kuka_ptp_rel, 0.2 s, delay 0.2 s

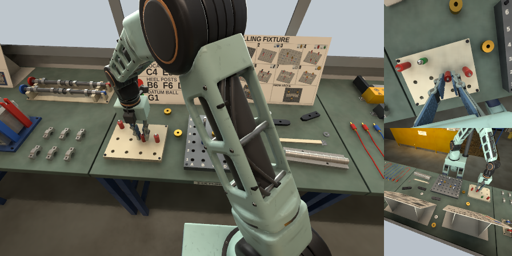R joints -39 36 6 96 -5 48 47, 414 359 54, 1 1 -100, -1 -100 -1, 19. Torso joints 294. Base. Camera -4 139 625, 63 4 -77, 6 -100 0

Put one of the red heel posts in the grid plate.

PTP_REL {A1 0.02, A2 -0.81, A3 0.05, A4 -0.13, A5 0.10, A6 0.91, A7 -0.06}
GRIP(12.6)
